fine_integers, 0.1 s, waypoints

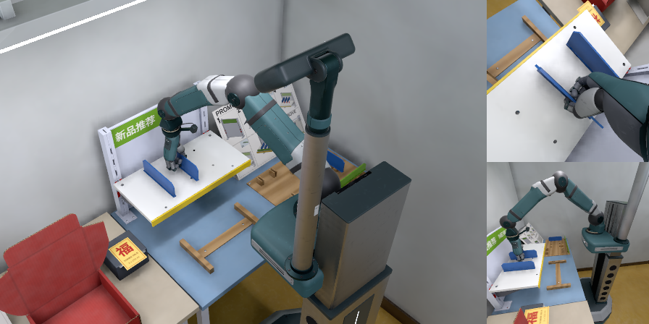R 595 121 213, 6 -60 -80, -9 79 -60, 0, tips 19 60 113, 22 63 90, 5 65 94. Base. Camera -626 809 1466, 58 -45 -68, -62 -79 0
59543,12071,21278,-1646,29457,-9875,0,1859,6043,11343,2239,6260,8995,468,6478,9359,0,0,0

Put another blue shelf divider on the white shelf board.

59586,12097,20462,-1778,29422,-9843,0,1988,6842,10766,2232,6193,9084,471,6370,9468,3,0,-3
